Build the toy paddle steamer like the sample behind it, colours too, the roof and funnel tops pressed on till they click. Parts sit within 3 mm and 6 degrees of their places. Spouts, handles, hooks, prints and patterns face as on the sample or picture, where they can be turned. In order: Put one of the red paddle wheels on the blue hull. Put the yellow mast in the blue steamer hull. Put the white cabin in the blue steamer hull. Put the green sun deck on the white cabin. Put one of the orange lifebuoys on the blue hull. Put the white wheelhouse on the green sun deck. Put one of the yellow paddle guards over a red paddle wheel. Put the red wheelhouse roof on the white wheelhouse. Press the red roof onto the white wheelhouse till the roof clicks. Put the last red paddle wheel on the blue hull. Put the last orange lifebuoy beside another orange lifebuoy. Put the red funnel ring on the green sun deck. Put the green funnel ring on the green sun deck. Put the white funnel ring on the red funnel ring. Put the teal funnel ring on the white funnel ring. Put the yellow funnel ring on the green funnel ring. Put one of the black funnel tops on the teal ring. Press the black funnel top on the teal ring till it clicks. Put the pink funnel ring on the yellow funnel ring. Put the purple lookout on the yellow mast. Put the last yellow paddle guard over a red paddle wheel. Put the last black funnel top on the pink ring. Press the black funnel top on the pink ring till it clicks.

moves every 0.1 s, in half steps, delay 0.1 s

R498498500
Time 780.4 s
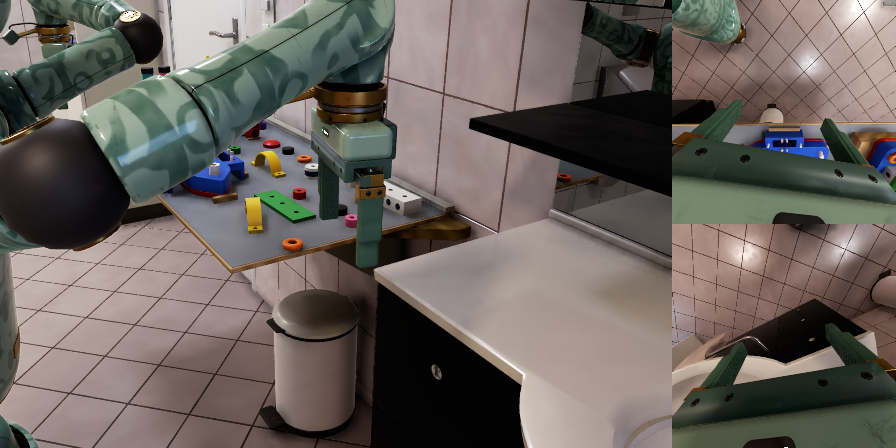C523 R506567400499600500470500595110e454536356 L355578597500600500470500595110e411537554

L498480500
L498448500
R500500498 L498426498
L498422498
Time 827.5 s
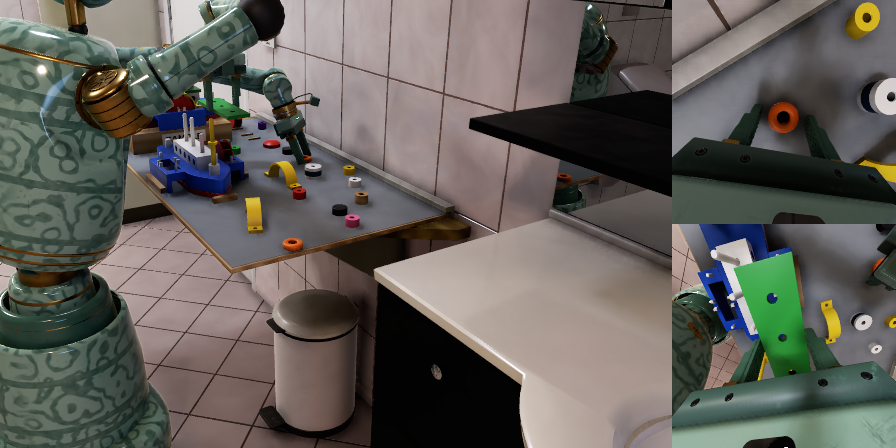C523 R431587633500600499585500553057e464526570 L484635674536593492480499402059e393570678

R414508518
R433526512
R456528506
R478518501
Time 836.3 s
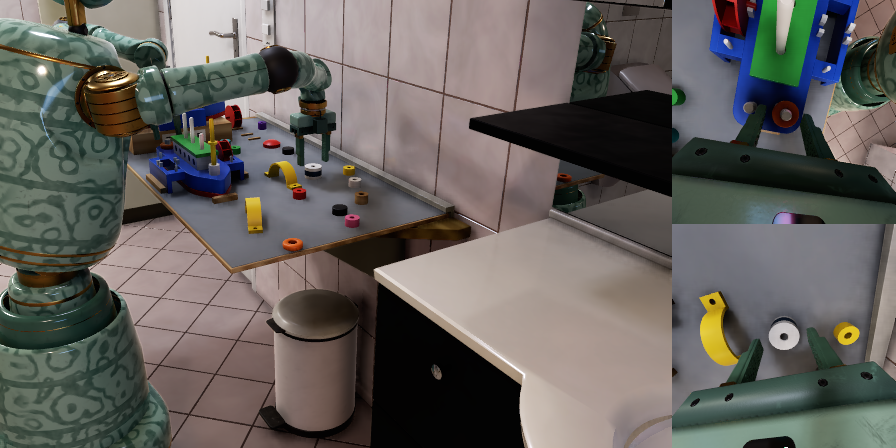C523 R491628641500600499584500554062e473555574 L395613664520593470418499443049e318556709

R498530498 L558474568505466503500e532474499
R498520500 L567494573507462505500e545480502
L573500572507462507500
L575502570507462507500
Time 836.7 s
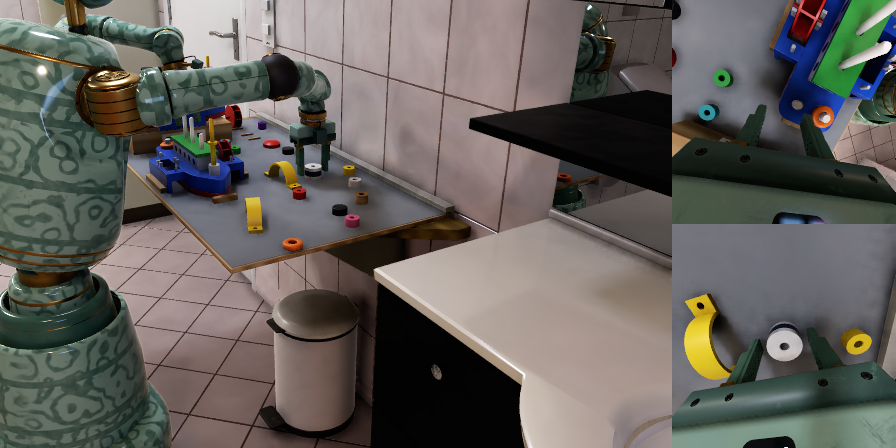C523 R491633641500600499584500554062e474558574 L409610678522595479435498424049e326552709

L576502568507462505500
R500498498 L578502564507460505500
L580502561507460507500
L583502559505462507500
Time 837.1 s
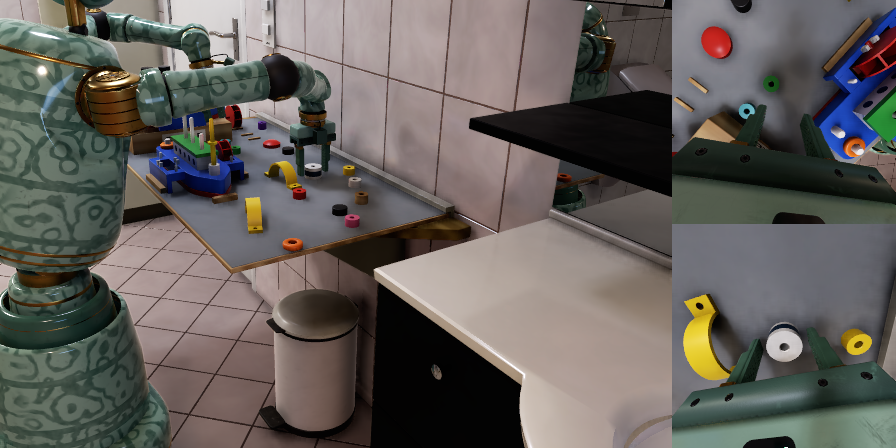C523 R491633641501600500584500554062e474558574 L425611692522597489459499409049e341550708

L585502555505462507500
L586506550505462507500
L587518544503462508500
L585536540503464508500
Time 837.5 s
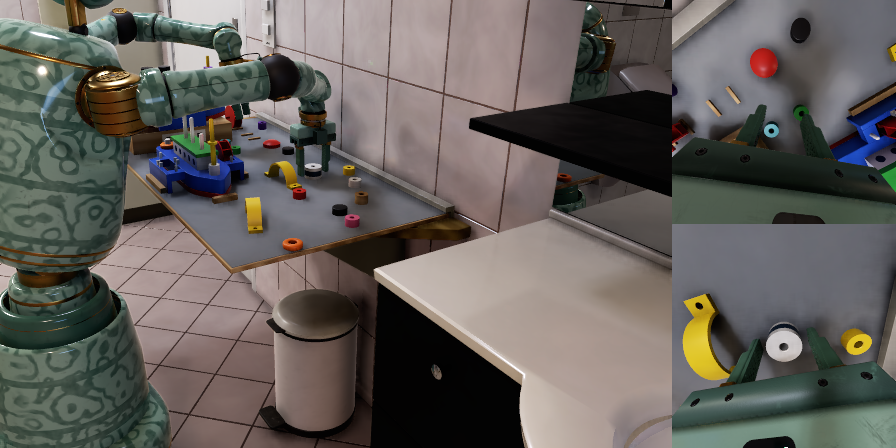C523 R491633641501600500584500554062e474558574 L445613704517599496488498401049e361551702

L576552534503468506500
L562554523503474504500
L542542514503482504500
L525526508502490502500
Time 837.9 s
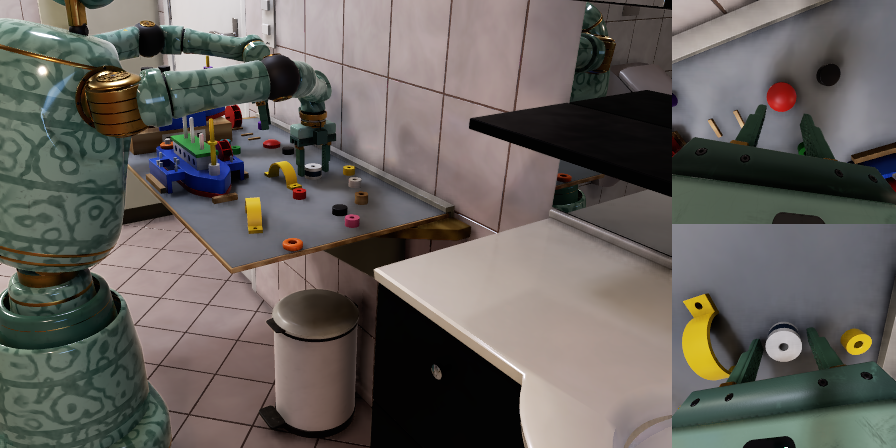C523 R491633641501600500584500554062e474558574 L456622708513599499504498400049e378558693

hold
L500504502
hold
hold
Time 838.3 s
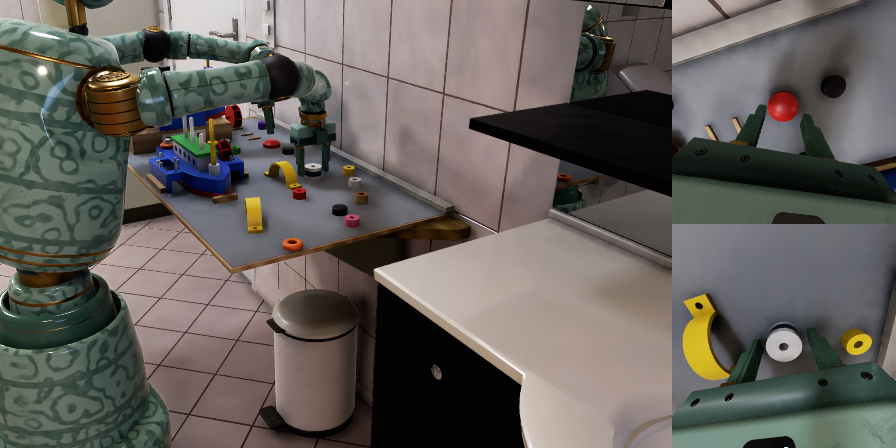C523 R491633641500600500584500554062e474558574 L457624709513599500506499400049e380560691

R500498500500500500478 L500500498
hold
hold
R498500498
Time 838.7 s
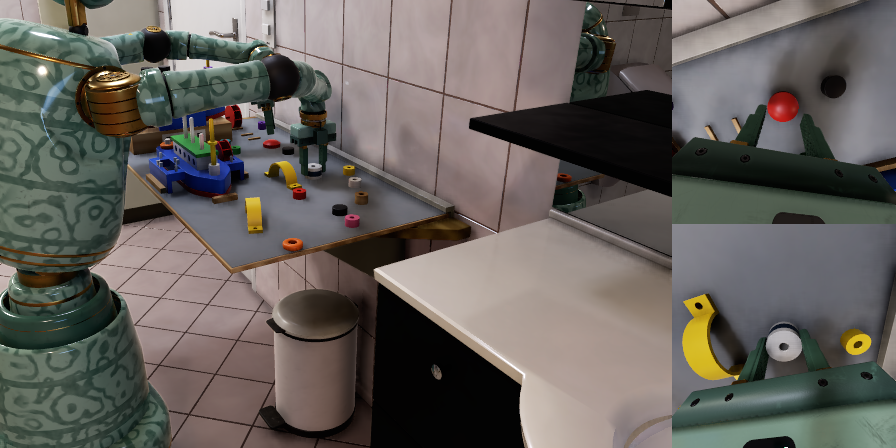C523 R491633641500600499584500554043e474558574 L457624709513599500506499400049e380560691

R498490498
R496472499
R485448496
R467430493
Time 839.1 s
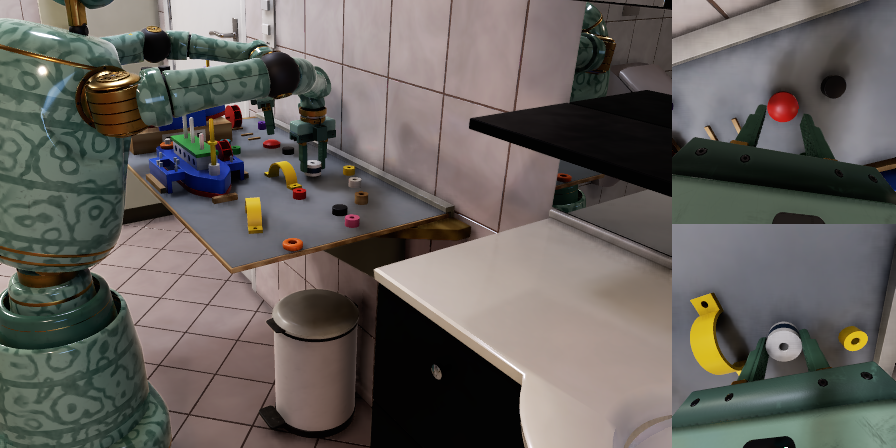C523 R490628641500600500584500554043e474555572 L457624709513599500505499400049e380560691

R445424486
R424434481
R412448476
R406456475
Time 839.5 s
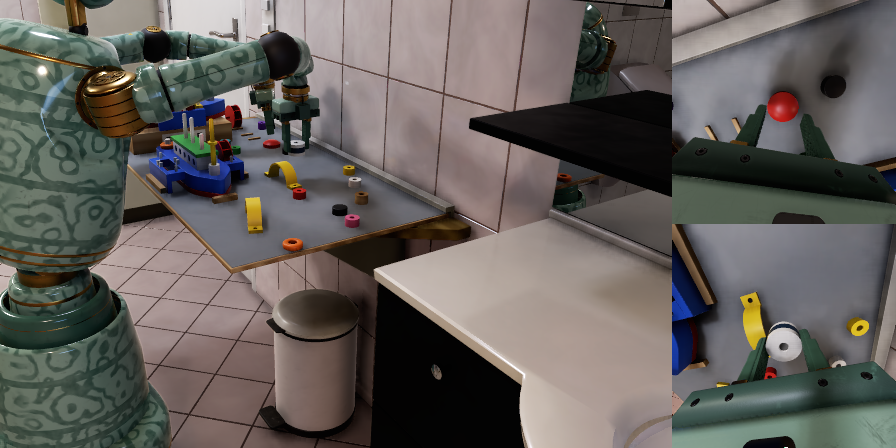C523 R476614637501600500584499554043e474544567 L457624709513599500505499400049e380560691

R404458475
R402460476
R402460476500502500500
R401460474
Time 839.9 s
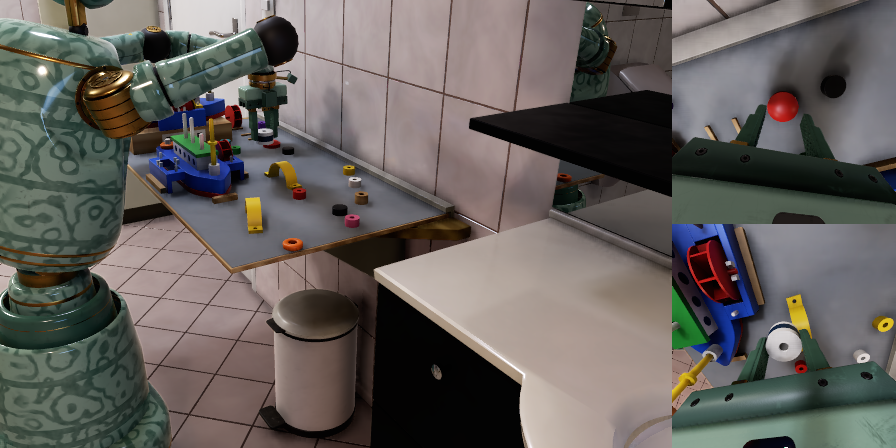C523 R456606632501600500585499553043e473537564 L457624709513599500505499400049e380560691

R401460474e484466502
R402464476498500502500e481466509
R404468475e480472515
R410474479
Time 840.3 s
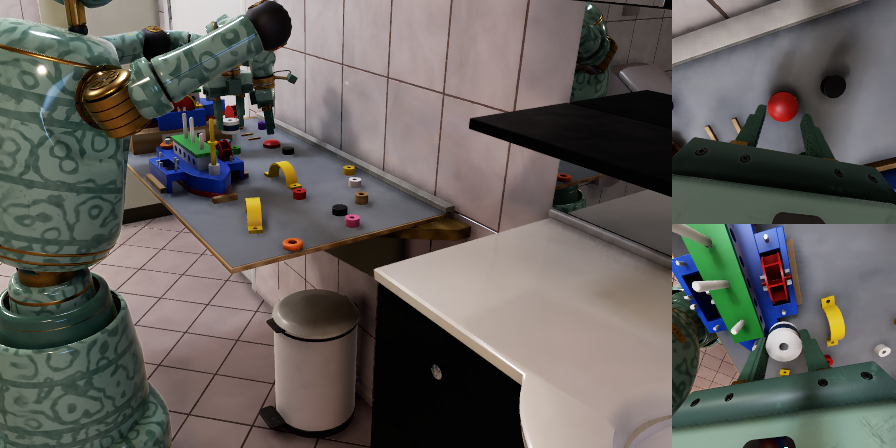C523 R436598627501600500585499553043e469530565 L457624709513599500505499400049e380560691

R424482481
R445490486500502502500
R466494491
hold
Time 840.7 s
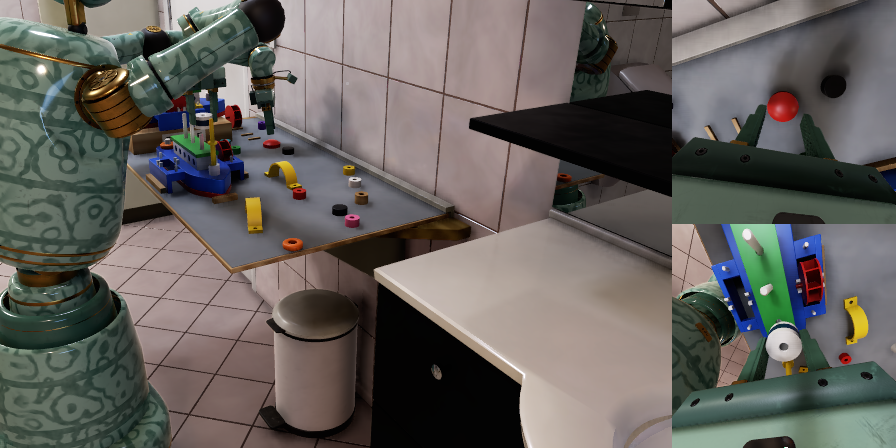C523 R424596624501600500585499552043e467528568 L457624709513599500505499400049e380560691

hold
R498500500
hold
L500498500500500500521
hold
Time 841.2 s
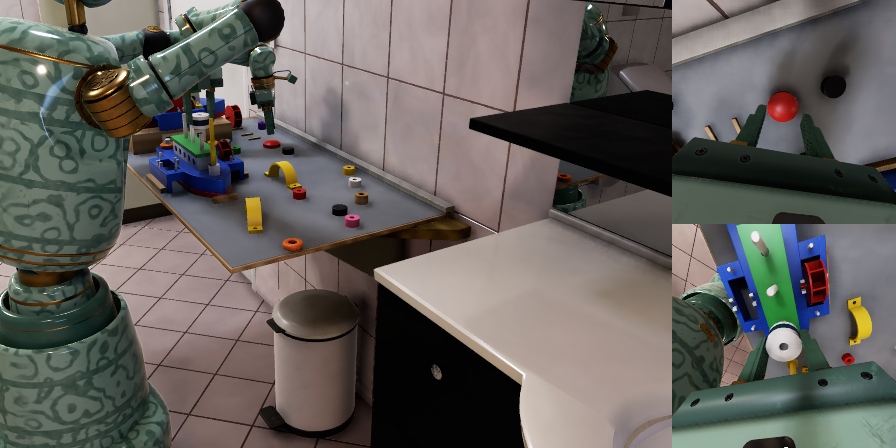C523 R423596624500600500585500552043e467528568 L457624709513599500505499400049e380560691

hold
hold
R500502498 L498506498
R500512498 L498522500
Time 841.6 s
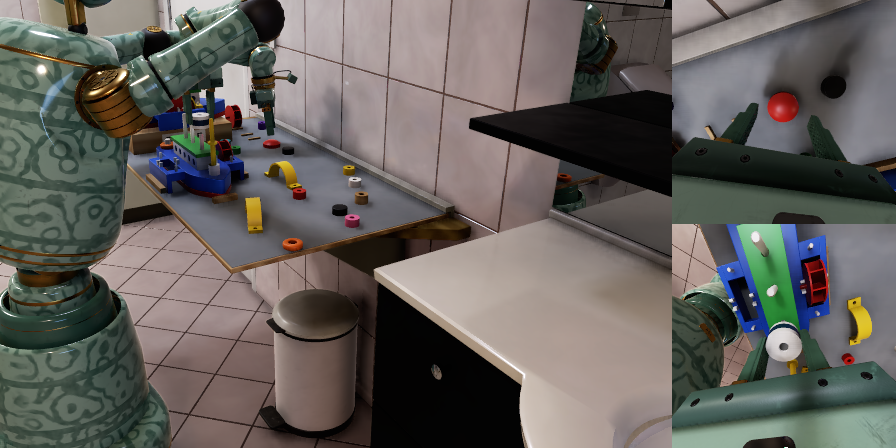C523 R423596624500600500585500552043e467529568 L457625709513599500505499400070e380560691

R498520498 L500536500
R498522498 L500538500
R500518498 L500532500
R500516498 L498526498
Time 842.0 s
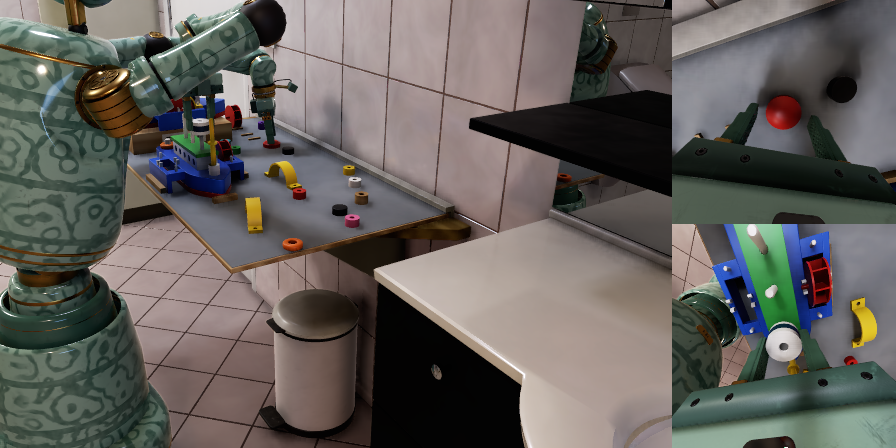C523 R423601624500600500585500552043e468531569 L457632709513599500505499400070e381564690

R498522498 L500518498
R498534500
R500538500
R500532498
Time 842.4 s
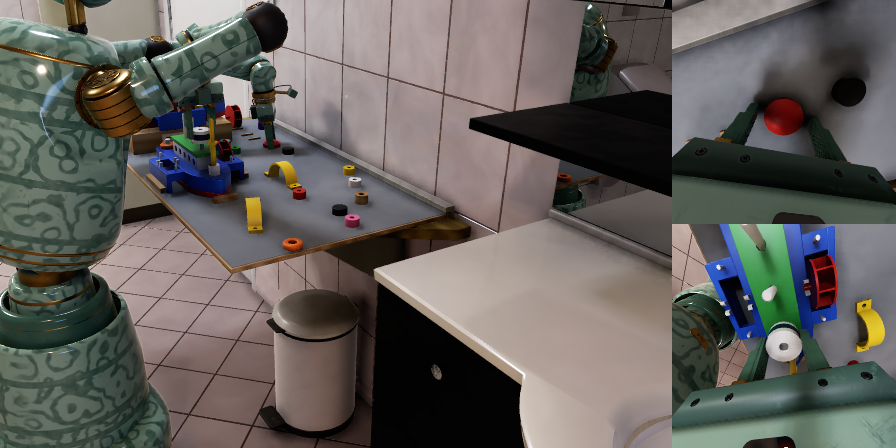C523 R423607624500600500585500552043e469534571 L458635709513599500506499400070e382566690

R498520498500500500500 L498498500
R498508498
hold
hold
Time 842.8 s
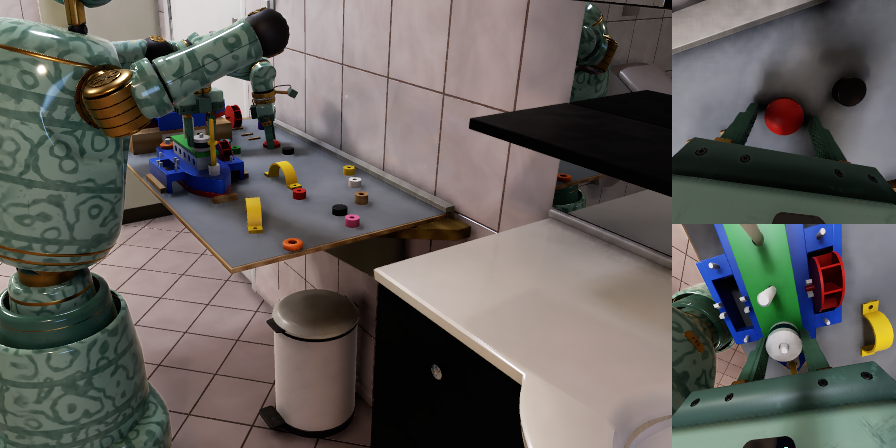C523 R423610624500600500585500552043e469536572 L457635709513599500506499400070e382566690

hold
hold
R500500500500500500508
hold
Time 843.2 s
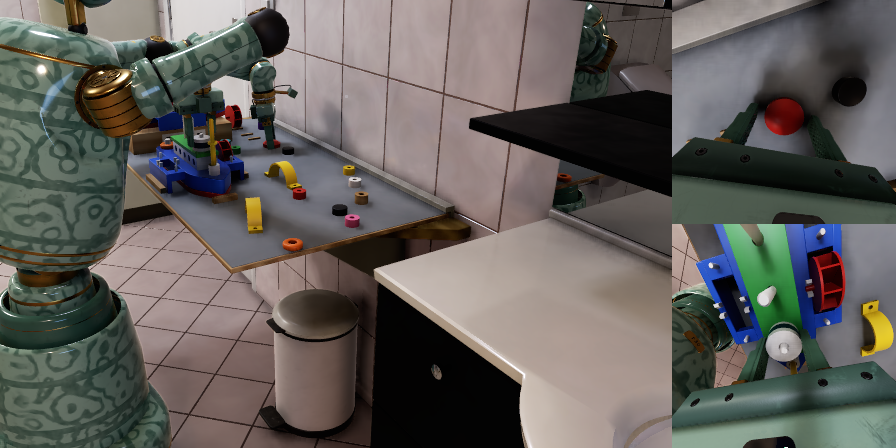C523 R423610624500600500585500552049e469536572 L457635709513599500506499400070e382566690

hold
R498498498
R498494498
R498476498
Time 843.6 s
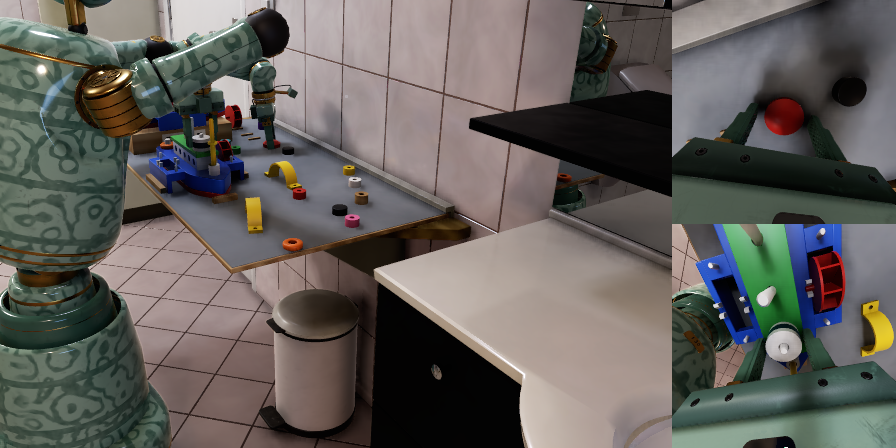C523 R423610624500600499585500552051e469536572 L457635709513599500506499400070e382566690

R502456500
R518436501
R539430504500498500500
R568458508
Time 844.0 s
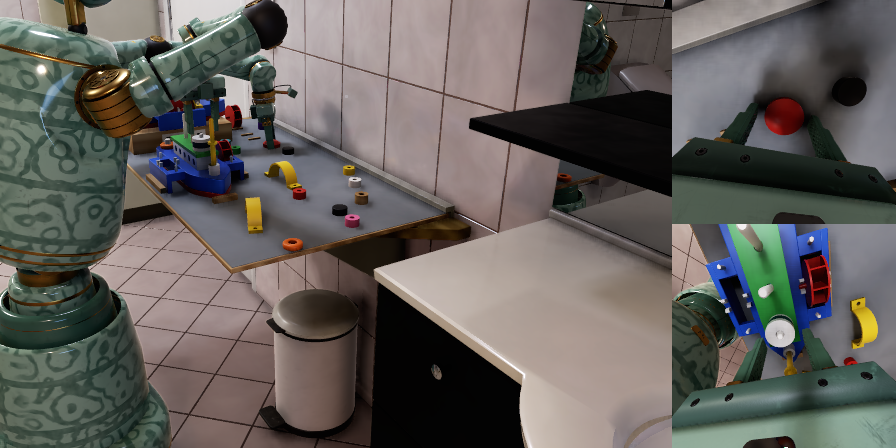C523 R429597625500600500585500553051e468530567 L457635709513599500506499400070e382566690

R591498513500496498500
R603528515498496498500
R601540516500496500500
R597548514500496500500
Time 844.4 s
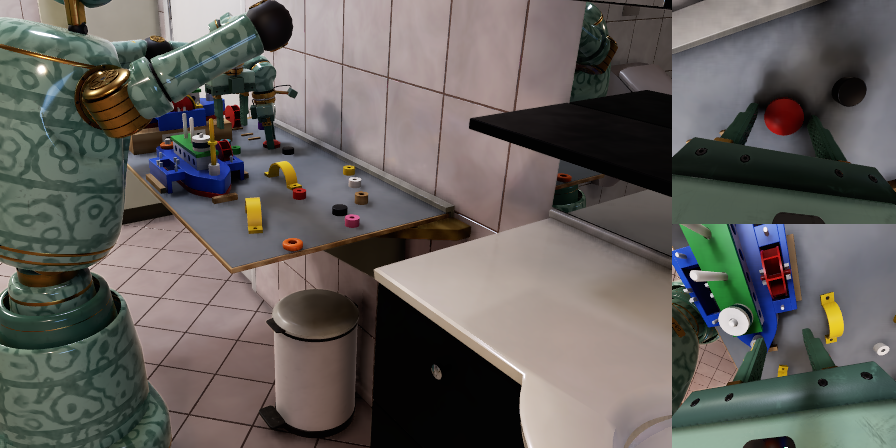C523 R447601628500600499584501555051e472533562 L457635709513599500506499400070e381566690

R597550512500496498500
R591548513500496498500
R579542513
R560532510502498498500
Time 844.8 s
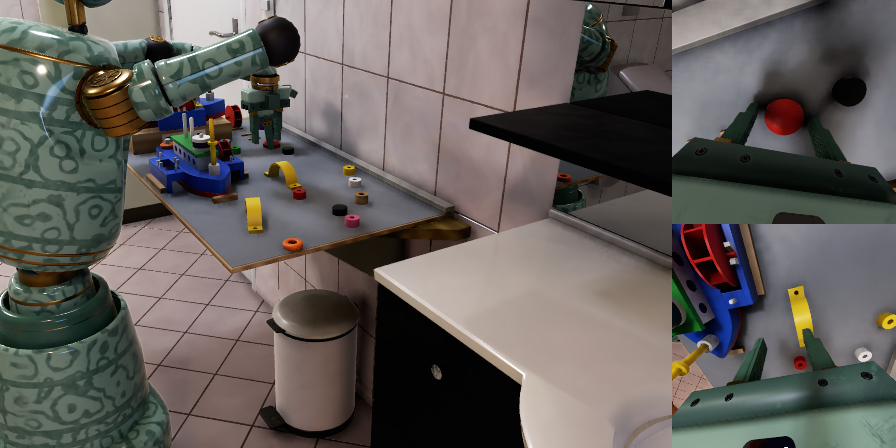C523 R468612630500600499582501557051e475540561 L457635709513599500506499400070e381566690

R539522506502498498500
R519510503
hold
hold
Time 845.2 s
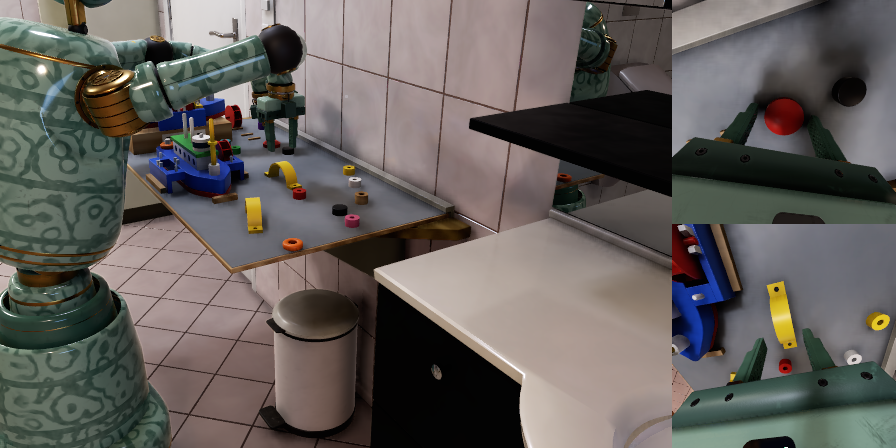C523 R472614631500600499582500558051e476542561 L457635709513599500506499400070e381566690

hold
hold
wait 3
R498516500500500500497
R498532500
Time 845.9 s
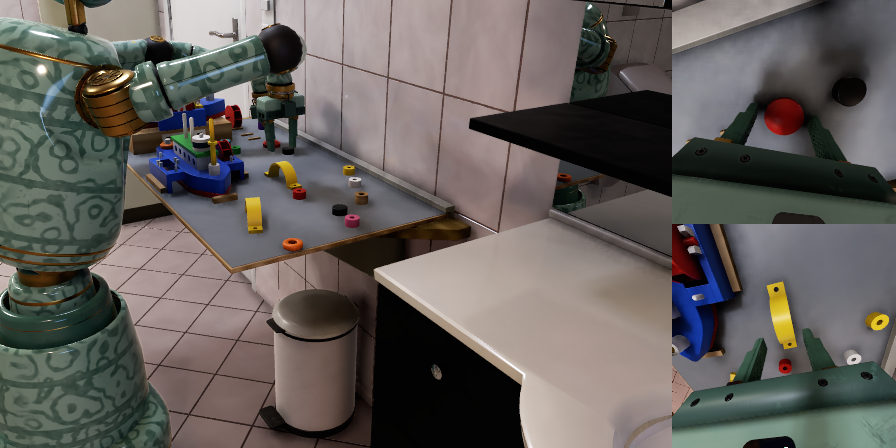C523 R472614631501600499582500558049e476543562 L457635709513599500506499400070e382566690

R500540498
R500536498
R500528498
R498522500
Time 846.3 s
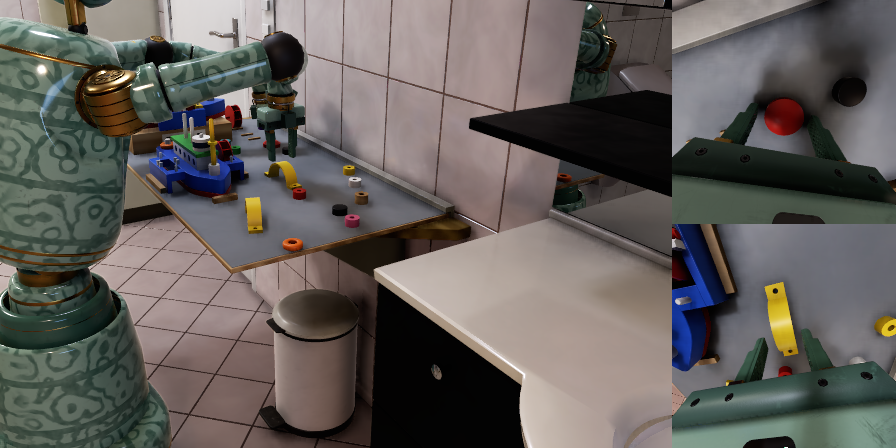C523 R472623631501600499582500558048e477547563 L457635709513599500506499400070e382566690

R498512500
hold
hold
hold
R500498498500500500477
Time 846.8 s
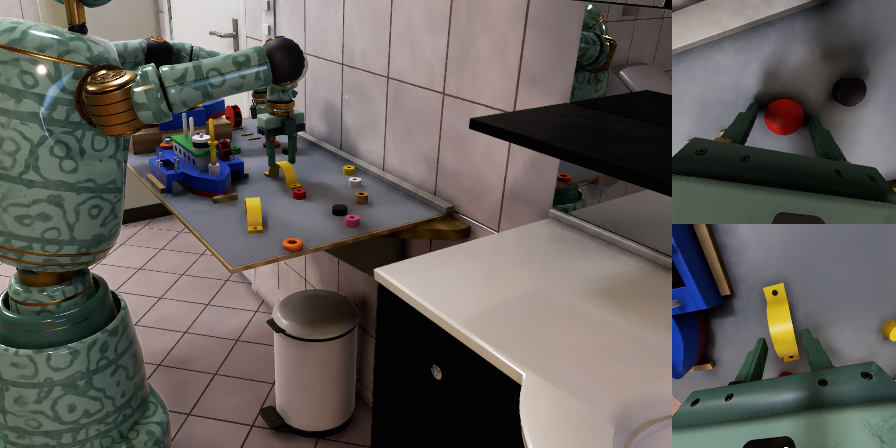C523 R472625631501600499582500558048e477548563 L457635709513599500506499400070e382566690

hold
hold
hold
R494488503
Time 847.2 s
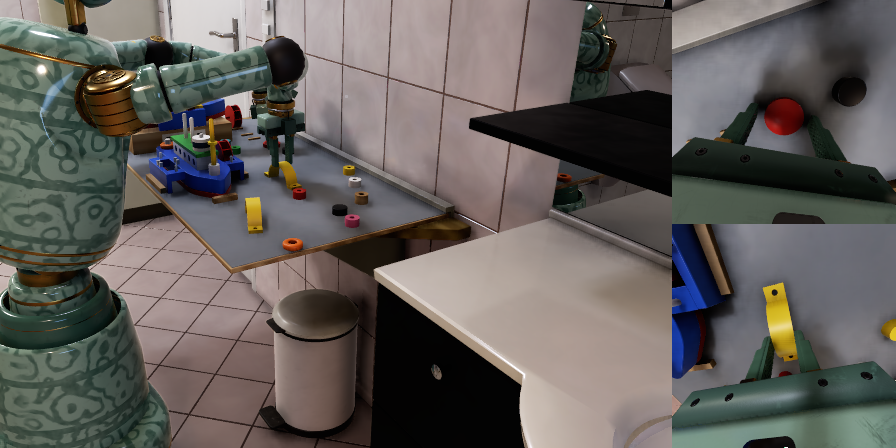C523 R472625631501600499582500558029e477548563 L457635709513599500506499400070e382566690

R486468504500500500495
R467446511
R444430516500502500500
R426422523500504500500
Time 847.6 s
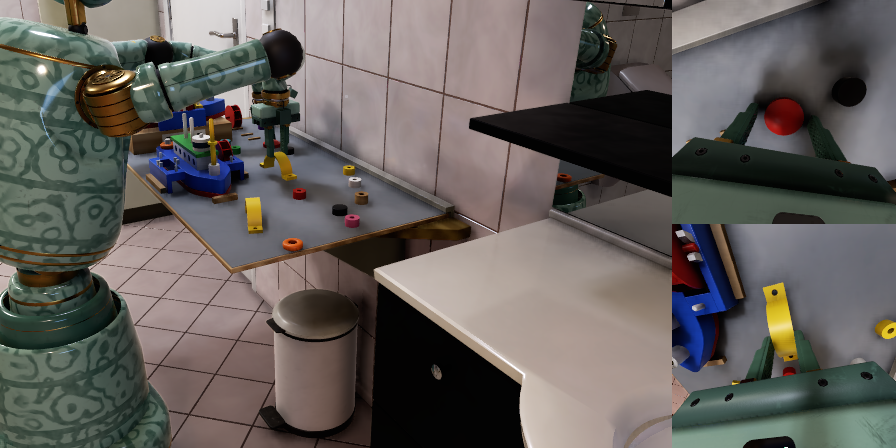C523 R465615633501600499582500557029e475543564 L457635709513599500506499400070e382566690

R419422526
R413430527500504500500
R405442530500504500500
R403464530500504500500
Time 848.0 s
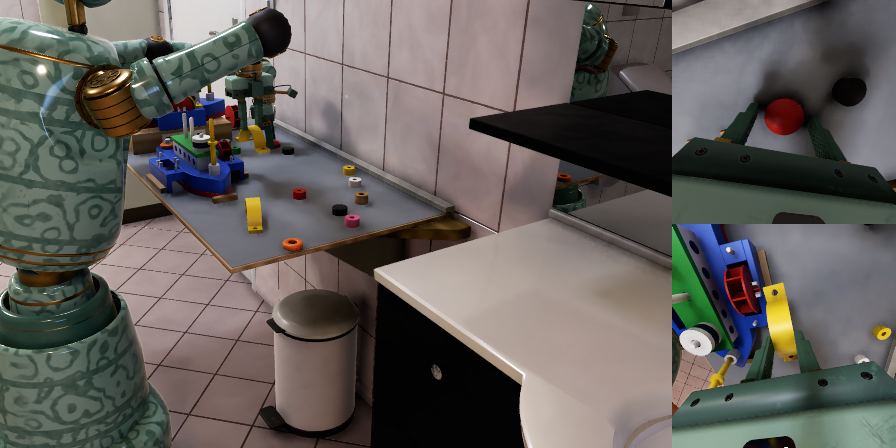C523 R447600639501600499584499555029e468534572 L457635709513599500506499400070e382566690

R405492530500504500500
R426514523500504502500
R459528512
R486526504
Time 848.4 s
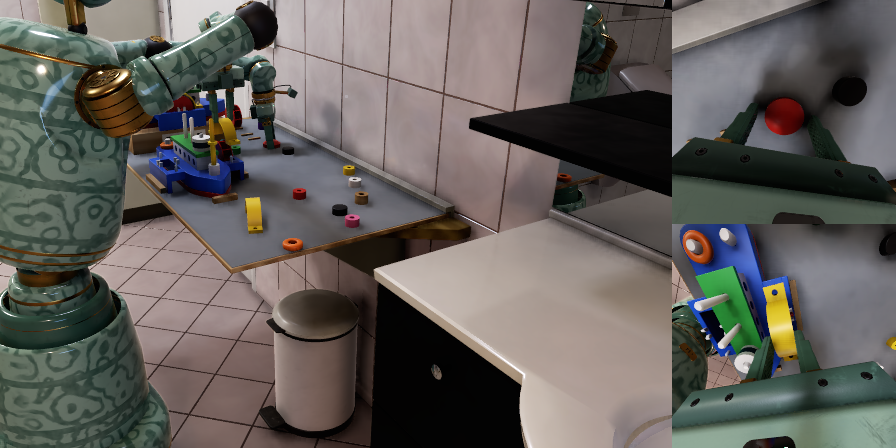C523 R432602644501600499585500553029e462535581 L457635709513599500506499400070e382566690

R496514501 L500498498
hold
hold
hold
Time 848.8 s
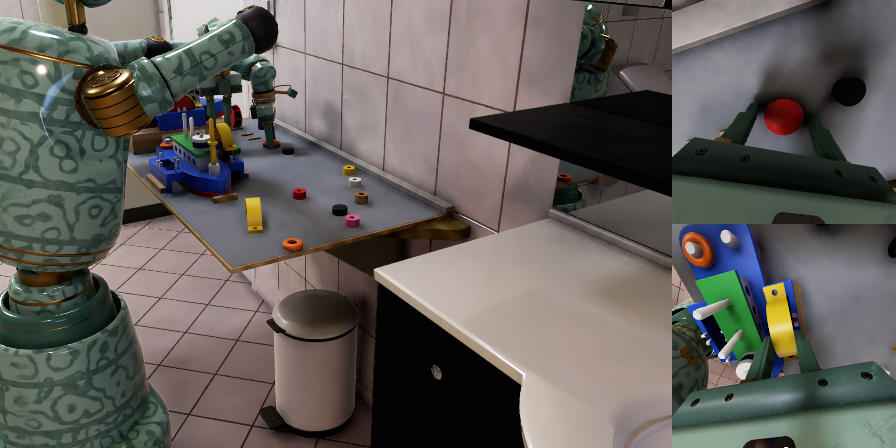C523 R432604645501600499585500553029e463536581 L457635709513599500506499400070e381566690

hold
hold
R502498498
hold
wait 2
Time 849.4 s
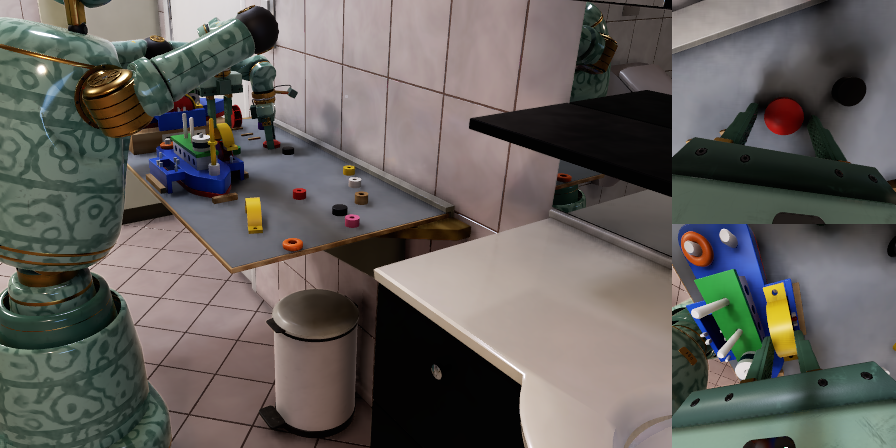C523 R432604644501600499585500553029e463536581 L457635709513599500506499400070e381566690

R498508500
R498518498
R500522498500502498500
R500518498
R498516500500500500500
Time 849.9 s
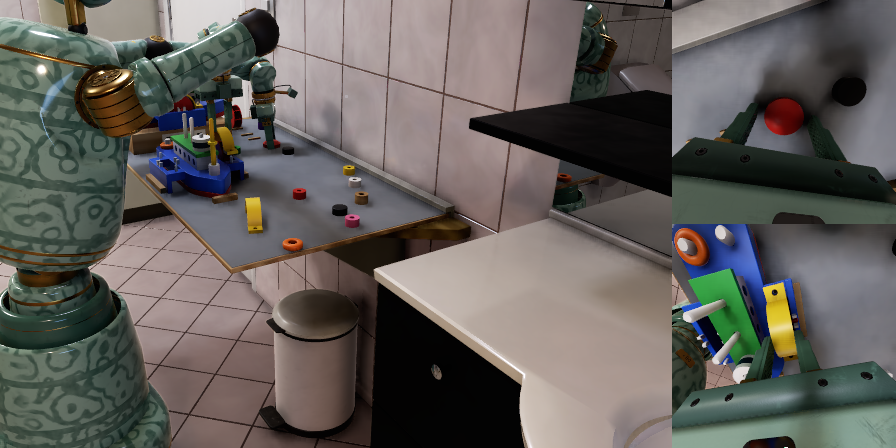C523 R432608644501600499585499552029e463538582 L457635709513599500506499400070e381566690

R498516500
R500518498
R500518498
hold
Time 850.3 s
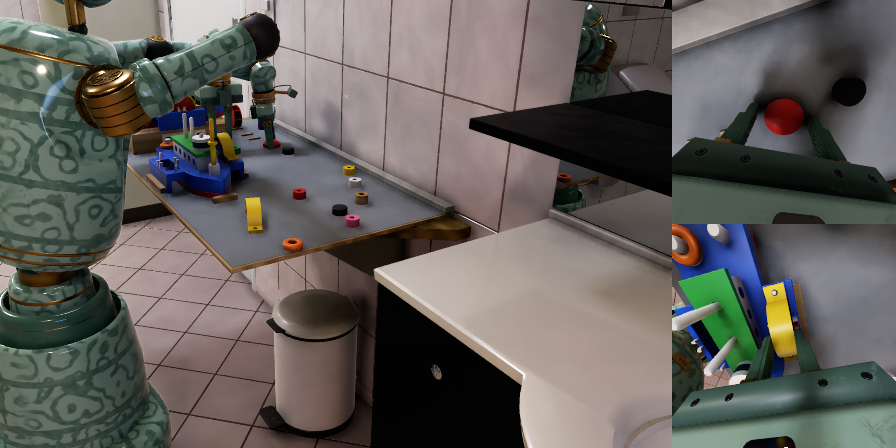C523 R432611644501600499585500552029e464540582 L457635709513599500506499400070e381566690

R498502500
hold
hold
R500500498500500500526 L500498500502500500477
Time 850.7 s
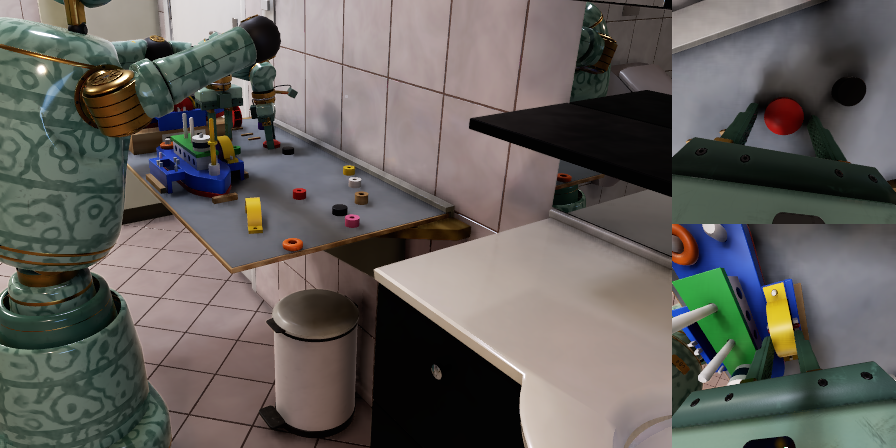C523 R432612644501600499585500552029e464541583 L457635709513599500506499400070e381566690

hold
hold
hold
R498494500 L497496496
R500476498 L494482489498502500500
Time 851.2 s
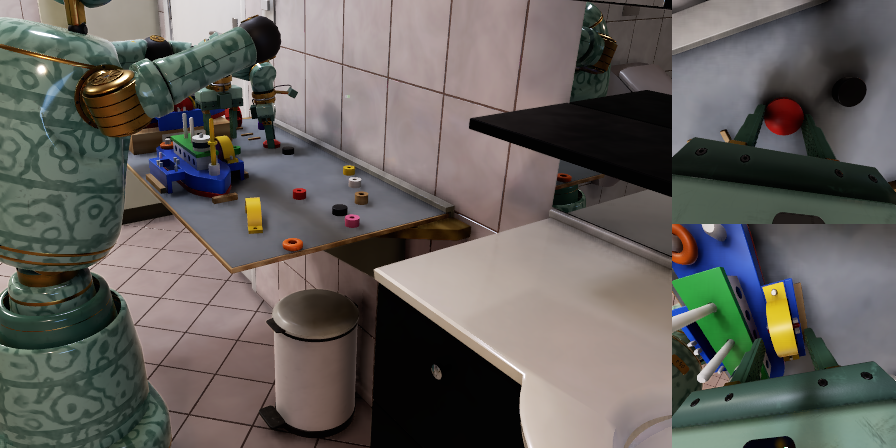C523 R432612644501600499585500552055e464541582 L458635709513599501506500400051e381566690

R507454491500498500500 L489464477498508500500
R525442464500496500500 L479450451500518500500
R544440439500494500500 L469446426500526500500
R555446421500492500500 L463448410500532500500
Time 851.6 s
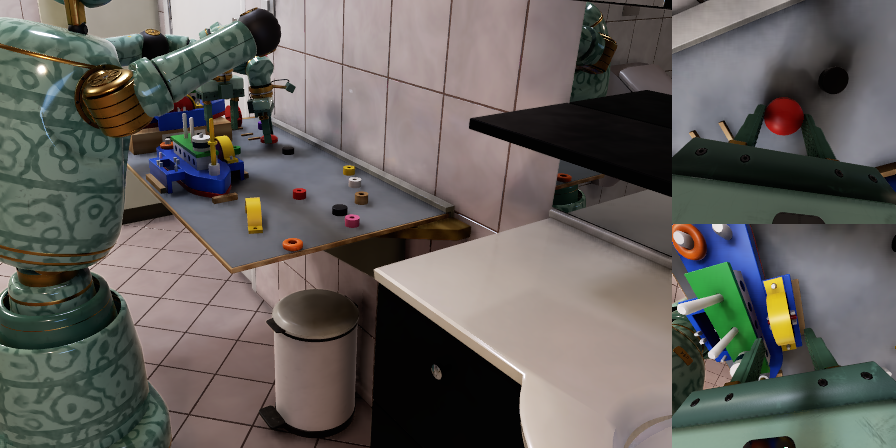C523 R436603640501600499584500554055e467534574 L454627702513599499497500400051e375558695

R560454415500492500500 L462450404498534500500
R564458412498492500500 L460450405498534500500
R564458412498492500500 L460450405498534502500
R564458410498492498500e511478395 L460452403498534502500e490456497
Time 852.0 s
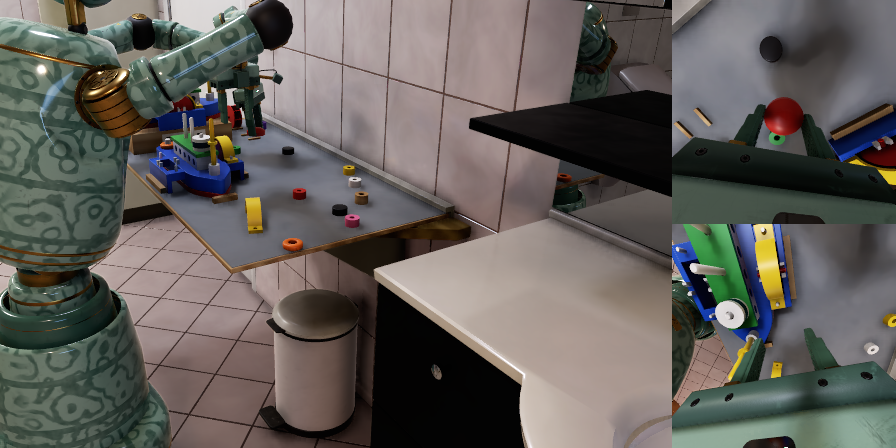C523 R449593622500600500581500559055e473529552 L447617682513599496473500404051e368550698

R564458410500492498500e503480394 L462454402500534500500e493460495
R564458410500492500500 L460456403500534500500
R564458412498492500500 L460458403498536502500
R564458412498492498500 L459462401498536502500
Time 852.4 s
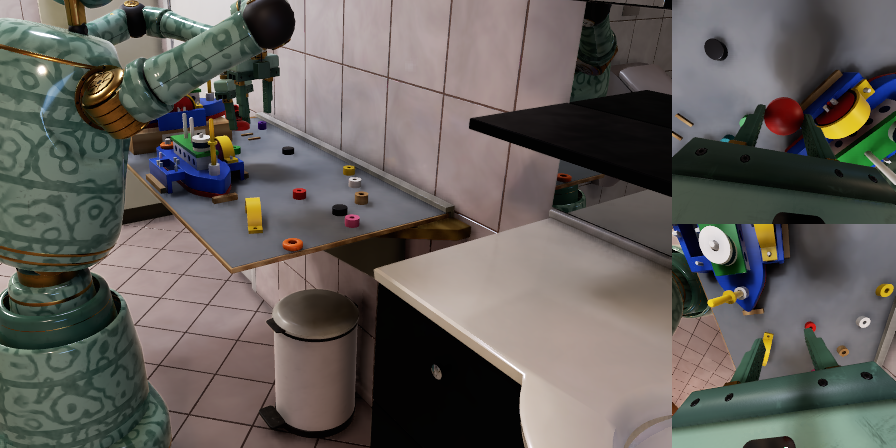C523 R462585604500600500577500563055e473527530 L438607662512599494450501413051e367542697

R564458412498490498500 L459464399498536500500
R564458410498490500500 L459468397500536500500
R564458412498492500500e490524429 L459472399500536500500
R564458412498492498500e495538434 L462478404498534502500
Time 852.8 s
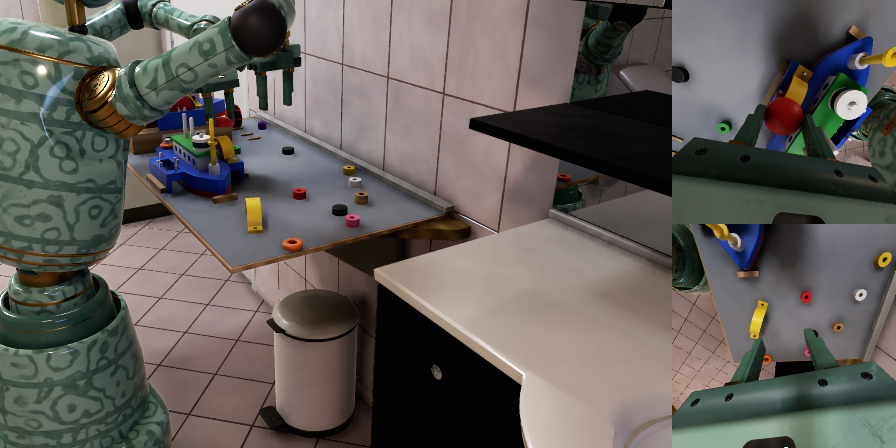C523 R475576586500600500573500569055e470530512 L430600642510599491430501429051e370537693

R564458412498492498500e492534443 L465484414498532502500
R561460417498492500500e487522451 L473490435498524500500
R554464426498494500500e486514462 L482494456500516500500
R540474444498496498500e490508475 L491496477
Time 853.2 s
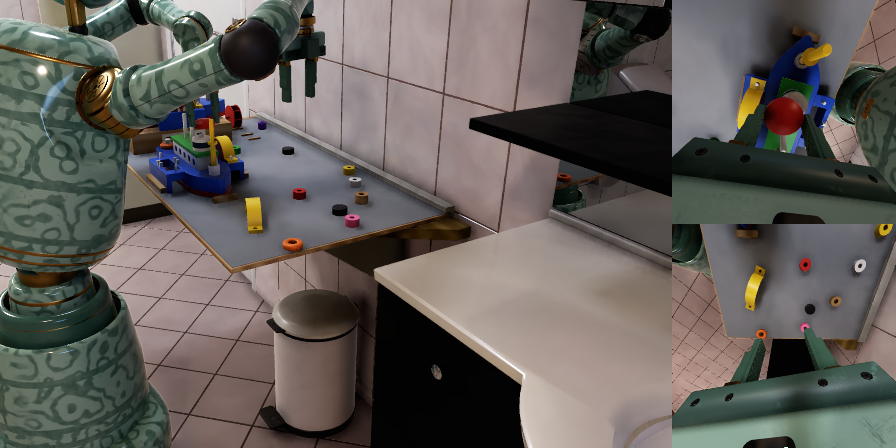C523 R488568568499600501568500573055e468535501 L424598626507599489417500444051e375535688

R527482462498496498500e494504487 L497498492
R513490480e497502494
hold
hold
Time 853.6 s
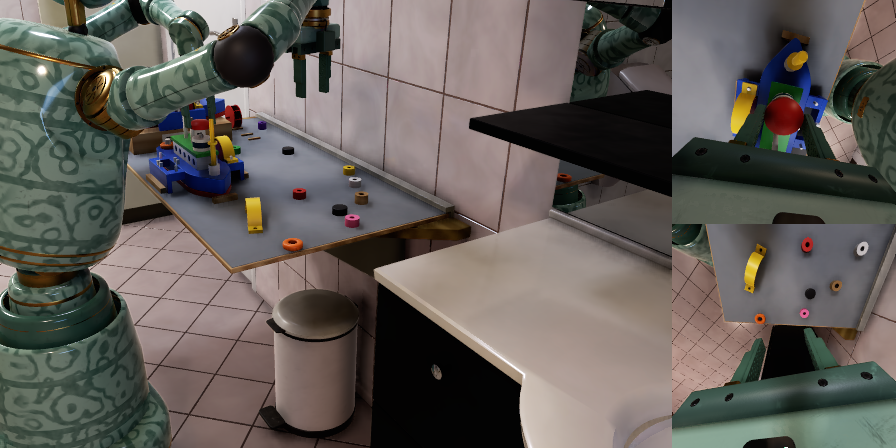C523 R493564562500600500567500574055e467536499 L423597624507599489416500446051e376535688

hold
L498508500
L498518500498500500500
L500520498
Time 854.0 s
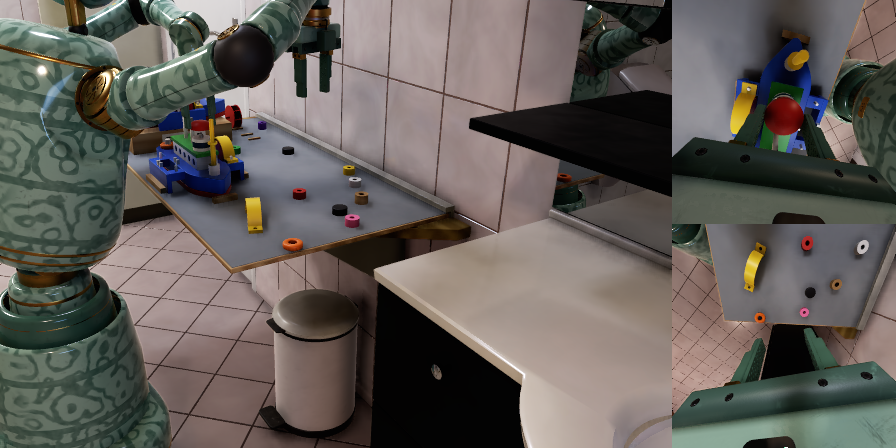C523 R493564561500600500567500574055e467536499 L423599624507599489416499446051e376536688

L500518498
L500516498
L498514500
L498508500
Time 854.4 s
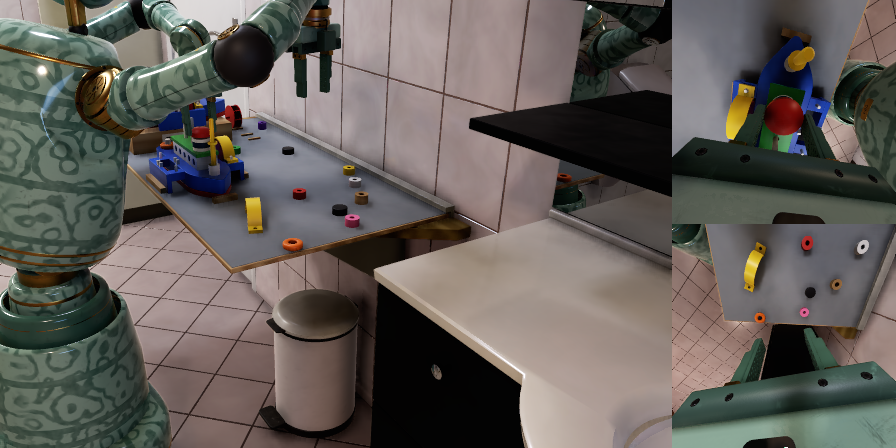C523 R493564561500600500567500574055e467536499 L423603624507599488416499446051e377538688

hold
hold
L500500500500500500510
L500500500500500500508
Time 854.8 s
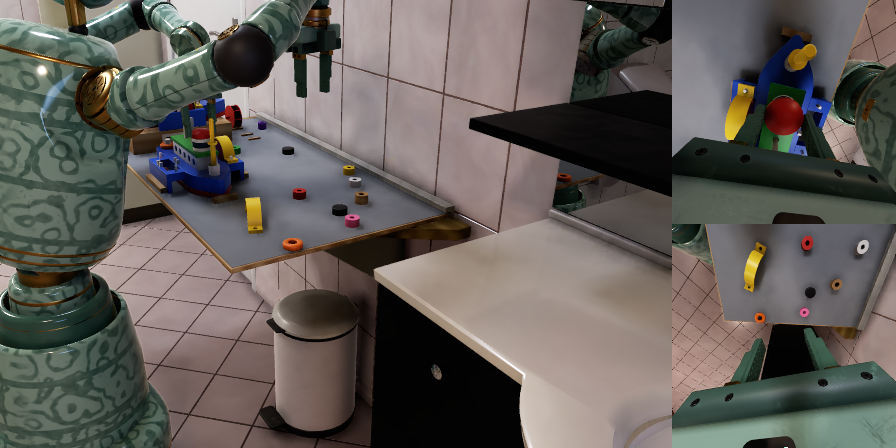C523 R493564561500600500567500574055e467536500 L423603624507599488416499446061e377538688

hold
L498490498504500501500
L498476498511500505500
L498470500515500508500
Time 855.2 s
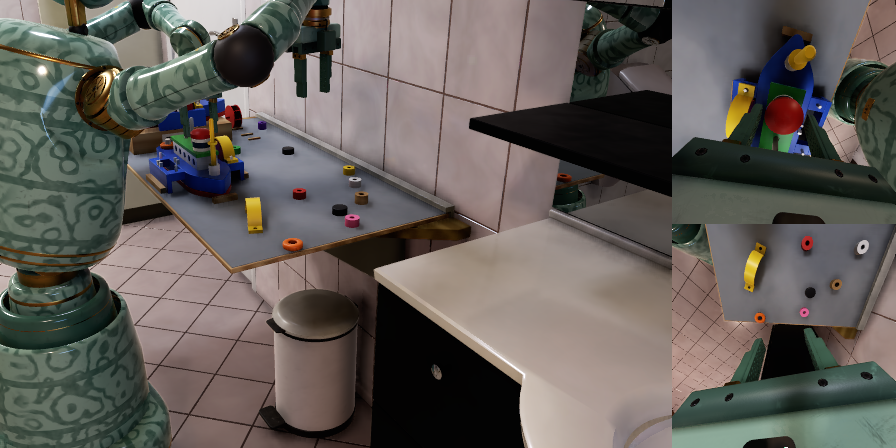C523 R493564562500600500567500574055e467536500 L423601624505600492416500446059e378536686

L498476500516500510500
L498488500511500508500
L500494500
hold
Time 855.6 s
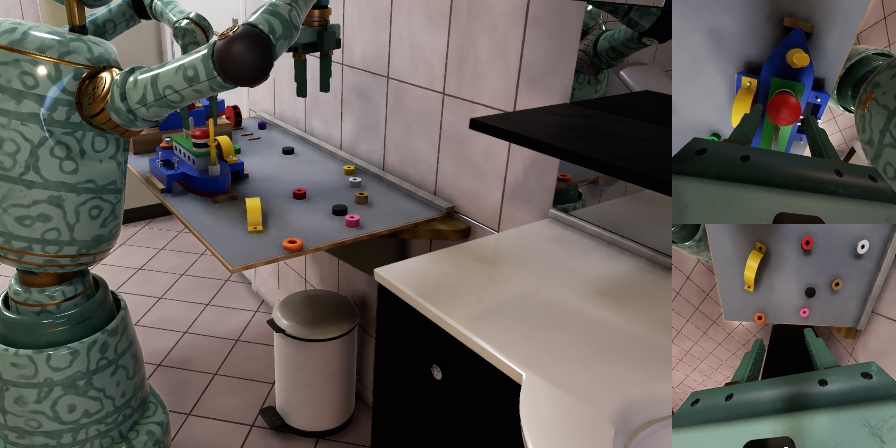C523 R493564561500600500567500574055e467536500 L423598624500600499416500446059e380531682

hold
L498500500500500500460
L498500500500500500460
L498500500500500500460
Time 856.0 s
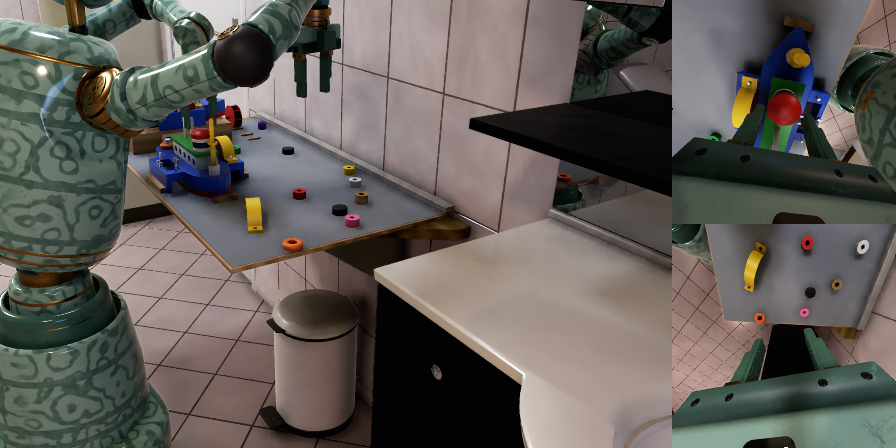C523 R493564561500600500567500574055e467536500 L423598624500600499416499446023e380531682

L500498498500500500485
hold
hold
L498500500
